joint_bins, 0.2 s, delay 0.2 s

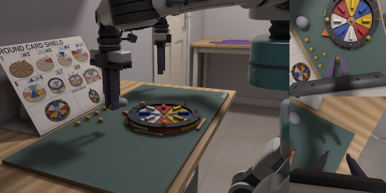R joints 94 43 -107 79 -84 78 19, 539 -291 104, -1 0 -100, 27 -96 0, 71. L joints 81 37 -89 90 -98 85 -52, 507 189 89, 1 0 -100, -97 25 -1, 16. Torso joints 309. Base. Camera 66 874 359, 42 -86 -29, -90 -43 -2

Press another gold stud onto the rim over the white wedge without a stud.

128 128 128 128 128 128 128 142 124 131 126 147 122 126 144 1 128 128 128 128
